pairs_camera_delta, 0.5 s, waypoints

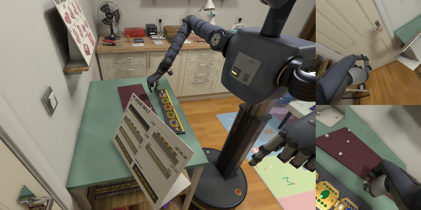R -36 -103 1175, -3 78 62, -93 21 -31, 1, tips 15 35 124, 16 57 125, 7 44 64, -10 41 57, -22 41 52. L 266 117 356, -3 79 62, 93 -21 31, 0, tips 33 -78 94, 28 -110 122, 5 -40 64, -10 -38 59, -22 -37 55. Base. Camera 718, 3 -78 -62

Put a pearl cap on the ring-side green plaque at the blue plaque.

R: position x=+82 y=+30 z=-5 rotation rx=-0.2 ry=+0.1 rz=-0.1 grip=-1 thumb thumb_x=+2 thumb_y=+11 thumb_z=-3 index index_x=+1 index_y=-10 index_z=-4 middle middle_x=+0 middle_y=+1 middle_z=-1 ring ring_x=+0 ring_y=+2 ring_z=-1 little little_x=+0 little_y=+1 little_z=-1 | L: position x=+0 y=+0 z=+0 thumb thumb_x=+0 thumb_y=+0 thumb_z=+0 index index_x=+0 index_y=+1 index_z=+0 middle middle_x=+0 middle_y=+0 middle_z=+0 ring ring_x=+0 ring_y=+0 ring_z=+0 little little_x=+0 little_y=+0 little_z=+1 | base forward=+0 left=+0 turn_left=+0.0
